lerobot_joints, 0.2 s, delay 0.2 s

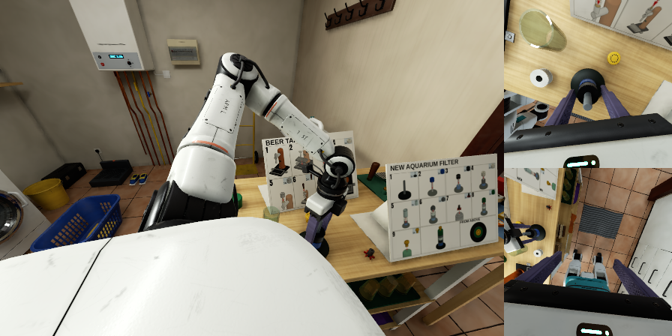R joints 137 3 -98 75 136 -97 72, 371 41 373, 0 0 -100, 0 -100 0, 128. L joints -31 121 10 119 -76 56 -28, 367 369 67, 0 0 -100, 90 43 0, 62. Torso joints 392. Base. Head 77 32. Camera 91 87 523, 20 82 -53, 97 -23 0
{"right_j1.pos": 136.7, "right_j2.pos": 2.7, "right_j3.pos": -98.4, "right_j4.pos": 75.2, "right_j5.pos": 136.5, "right_j6.pos": -97.0, "right_j7.pos": 71.9, "right_grip.pos": 100, "left_j1.pos": -31.2, "left_j2.pos": 121.5, "left_j3.pos": 10.0, "left_j4.pos": 119.2, "left_j5.pos": -75.9, "left_j6.pos": 56.5, "left_j7.pos": -28.1, "left_grip.pos": 49, "t1.pos": 392.5, "forward.pos": 0.0, "left.pos": 0.0, "turn_left.pos": 0.0, "pan.pos": 76.5, "tilt.pos": 32.3}

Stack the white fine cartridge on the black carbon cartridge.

{"right_j1.pos": 136.7, "right_j2.pos": 2.7, "right_j3.pos": -98.4, "right_j4.pos": 75.2, "right_j5.pos": 136.5, "right_j6.pos": -97.0, "right_j7.pos": 71.9, "right_grip.pos": 100, "left_j1.pos": -19.7, "left_j2.pos": 120.7, "left_j3.pos": 9.6, "left_j4.pos": 119.8, "left_j5.pos": -69.4, "left_j6.pos": 65.8, "left_j7.pos": -31.4, "left_grip.pos": 49, "t1.pos": 392.5, "forward.pos": 0.0, "left.pos": 0.0, "turn_left.pos": 0.0, "pan.pos": 76.5, "tilt.pos": 32.3}
